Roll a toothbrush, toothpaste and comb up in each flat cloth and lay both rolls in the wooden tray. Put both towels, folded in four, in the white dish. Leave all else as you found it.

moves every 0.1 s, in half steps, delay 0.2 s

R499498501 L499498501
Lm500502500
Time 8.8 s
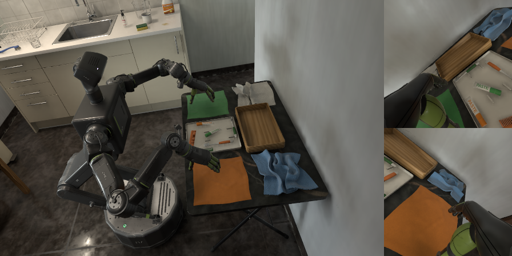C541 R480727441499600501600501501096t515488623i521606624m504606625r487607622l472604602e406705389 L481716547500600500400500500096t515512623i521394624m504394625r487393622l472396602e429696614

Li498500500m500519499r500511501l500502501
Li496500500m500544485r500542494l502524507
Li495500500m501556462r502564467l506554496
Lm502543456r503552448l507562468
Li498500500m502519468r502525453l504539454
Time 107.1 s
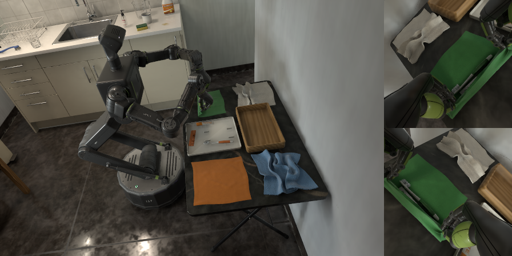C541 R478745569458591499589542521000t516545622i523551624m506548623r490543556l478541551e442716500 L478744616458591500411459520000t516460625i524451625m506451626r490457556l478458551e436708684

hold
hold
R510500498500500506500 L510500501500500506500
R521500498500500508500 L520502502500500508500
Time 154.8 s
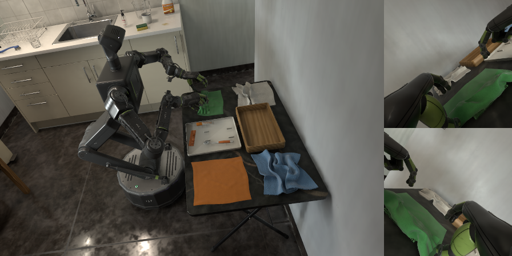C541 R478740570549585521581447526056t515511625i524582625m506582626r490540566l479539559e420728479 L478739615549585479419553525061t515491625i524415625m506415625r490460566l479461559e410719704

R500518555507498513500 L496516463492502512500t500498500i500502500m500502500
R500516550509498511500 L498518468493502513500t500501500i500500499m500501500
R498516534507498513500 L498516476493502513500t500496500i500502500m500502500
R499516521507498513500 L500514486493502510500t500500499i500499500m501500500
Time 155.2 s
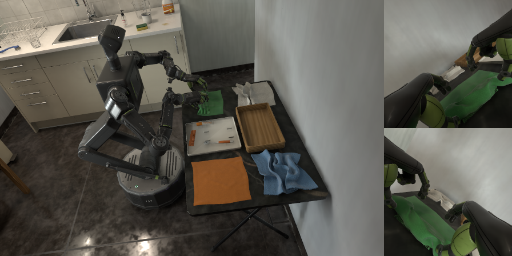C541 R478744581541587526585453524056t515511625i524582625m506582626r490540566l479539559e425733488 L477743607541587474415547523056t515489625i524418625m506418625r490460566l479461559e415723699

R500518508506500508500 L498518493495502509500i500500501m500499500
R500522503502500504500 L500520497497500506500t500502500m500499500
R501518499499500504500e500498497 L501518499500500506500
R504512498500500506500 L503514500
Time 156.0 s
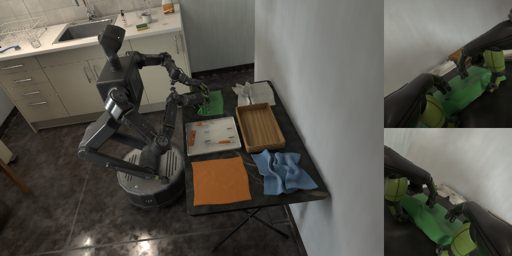C541 R479750585532590529589460524056t515511625i524582625m506582626r490540566l479539559e426734490 L479749605533590471411540523056t516489625i524418626m506418625r490460566l479461559e415725697

R514500500 L514500500
R514500500 L514500500
Rt499500500
R501498499 L501500499500500500500
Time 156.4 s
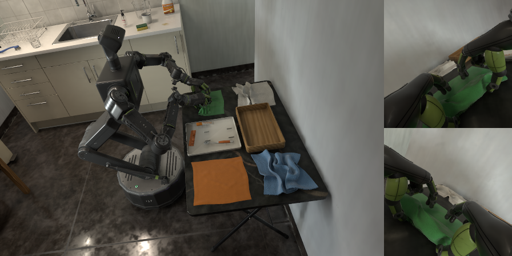C541 R482750585532590529589461524056t516511624i524582625m506582626r490540566l479539559e426734490 L481749605533590471411540523056t516489625i524418626m506418625r490460566l479461559e416725697

L500500500
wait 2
Lt498500500
L500500500500500500500t498500499
R503500500500500508500 L503502500500500508500
R506502500499500516500 L506504500499500516500e517482497
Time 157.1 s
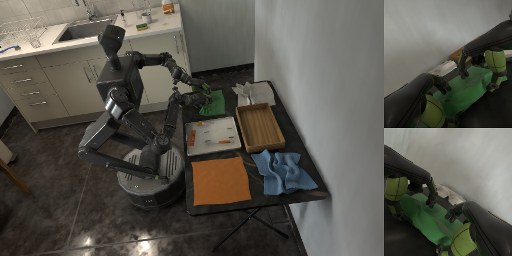C541 R482750584532590529589460523056t515512624i524582625m506582626r490540566l479539559e426734490 L482749605533590471411540523056t515488625i524418626m506418625r490460566l479461559e417725697

R506504500499500518500 L507504498499500518500t499501500
R506504500501500520500t499499501 L506504500501500520500
R507504498501500520500 L506504500501500520500
R507504498499500518500 L506504500501500517500t500502501
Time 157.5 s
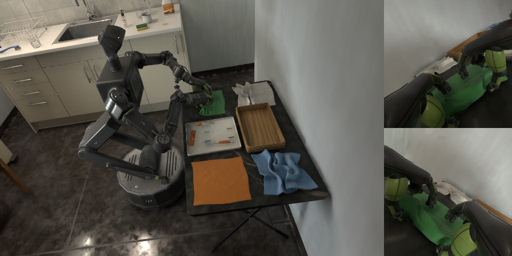C541 R483751584522593529593471524055t515512624i524582625m506582626r490540566l479539559e429731492 L482750605522593471407529523056t514488624i524418626m506418625r490460566l479461559e420721696

R503502500500500511500t500499500 L504502498499500510500
hold
L499500499500500500500
hold
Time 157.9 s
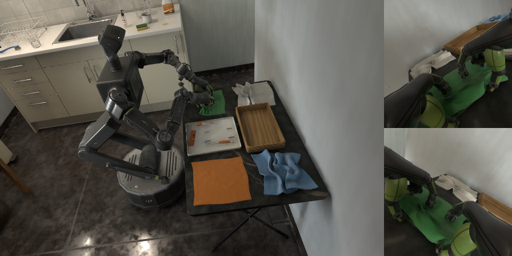C541 R484752584511595529595481524056t515511625i524582625m506582626r490540566l479539559e431730493 L483751605512595470404519523057t515489624i524418626m506418625r490460566l479461559e422719695

Rt500498500i500495500m500495500 Lt500501500i500504500m500505500
Rt500499500
Ri500495500m500494500 Li500505500m500505500
Ri500495500m500494500 Li500506500m500505500
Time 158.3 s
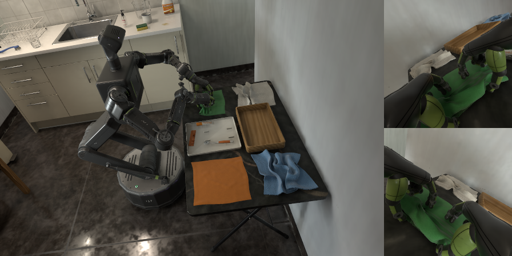C541 R484752584511595529595481524052t515511625i524579625m506579626r490540566l479539559e431730493 L483751605511595471404519523053t515489625i524420626m506421625r490460566l479461559e423719695

Ri500495500m500494500 Li500506500m500505500
Ri500495500m500494500 Li500507500m500505500
Ri500495500m500494500 Li500507500m500505500
Ri500495500m500494500 Li500507500m500505500
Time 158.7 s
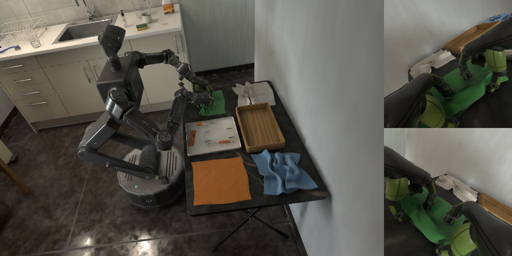C541 R484752584511595529595481524046t515511625i524573625m506572626r490540566l479539559e431730493 L483751605511595471404519523047t515489625i524427626m506427625r490460566l479461559e423719695

Ri500495500m500494500 Li500507500m500505500
Ri500495500m500494500 Li500507500m500505500
Ri500495500m500494500 Li500507500m500505500
Ri500495500m500494500 Li500507499m500505500
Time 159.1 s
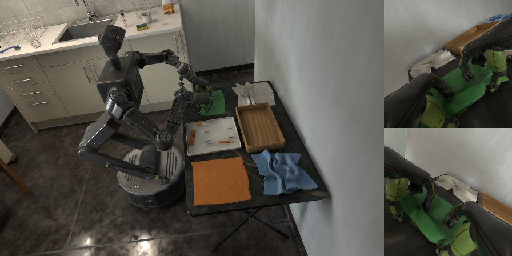C541 R484752584511595529595481524039t515511625i524567625m506565626r490540566l479539559e431730493 L483751605511595471404519523040t515489625i524436626m506433626r490460566l479461559e423719695

Ri500495500m500494500 Li500508499m500506500
Ri500495500m500493499 Li500507500m500506500
Ri500495500m500492499 Li500506500m500506500
Ri500495500m500492499 Li500506500m500506500
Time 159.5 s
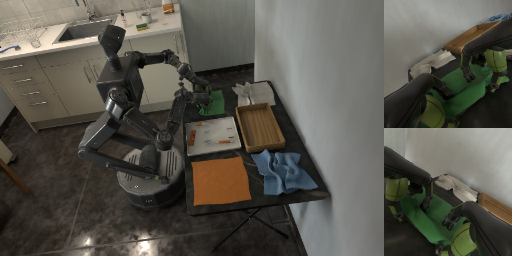C541 R484752584512595529595481524036t515509625i524561626m507560627r490540566l479539559e431730493 L483751605512595471404519523033t515489625i524444626m506439626r490460566l479461559e423719695

Ri500494500m500498499 Li500507499m500501499
Ri500494500 Lt500495500i500504499m500502499
Ri500494500 Lt501490499i499503498m500504498r500500499l500500499
Ri500494499 Lr500500497l500500498
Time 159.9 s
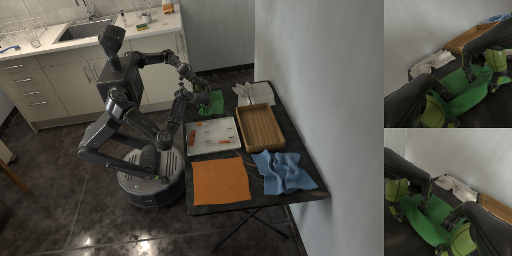C541 R484752584512595529595481524032t516509625i524554626m507557626r490540566l479539559e431730493 L483751605512595471404519523028t515489625i524451625m506442626r490460566l479461559e423719695

Rt499506500i500494499m499498500 Lt500490500i499502500m500505499l501500497
Rt500511499i499496498m499496498r500500499l500500499 Li499502500r500500497
Rt500511499m500496499r500500497l500500498 Lt500495500i499503499m500504499r500499498l500499498
Rt500510499i499498499m500495499l500500497 Lt500494499i499505498m499505499r500499498
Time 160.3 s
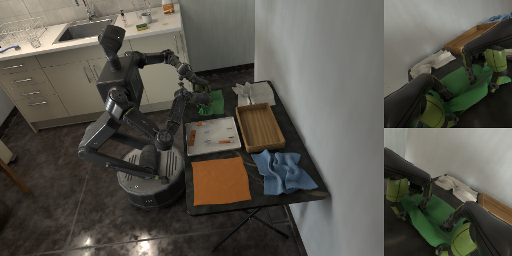C541 R484751585512595530595481524025t515512625i524548625m506556626r490540566l479539559e431730493 L483751605512595470404519523019t515481624i524450625m507445625r490460563l479461557e423719695

Rm500495499r500500497 Lm499505499l500499499
Rt500508499i501500500m500495499r500501498l500501498
Rm500494499r500501498 Lm500504499
Rt500509500r500501498
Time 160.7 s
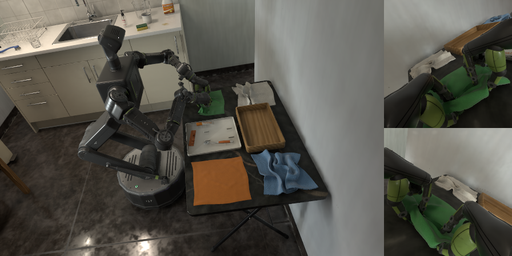C541 R484751585512595530595481524018t515516624i522543623m507554626r490540563l478540556e431730493 L483751605512595470404519523016t515481624i524452625m506447626r490459561l479460555e423719695

hold
Rm499493498
Rt499511499m499492498l501500499
hold
